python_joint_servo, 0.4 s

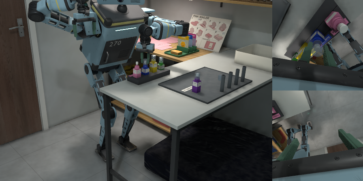R joints 52 113 18 131 134 -103 45, 268 -360 338, 0 0 -100, 0 -100 0, 110. L joints 118 14 -85 111 -86 98 41, 380 8 127, -7 6 -100, -83 -56 2, 29. Torso joints 364. Base. Camera 1872 -1173 736, -74 55 -40, 59 80 0
right.servo_j([0.910, 1.977, 0.314, 2.282, 2.346, -1.801, 0.791])
right.gripper.move(0.110)
left.servo_j([2.065, 0.241, -1.481, 1.936, -1.492, 1.712, 0.724])
left.gripper.move(0.029)
torso.move(0.364)
base.move(0.000, 0.000, 0.000)

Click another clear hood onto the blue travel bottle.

left.servo_j([2.036, 0.251, -1.471, 1.959, -1.532, 1.715, 0.059])
left.gripper.move(0.020)
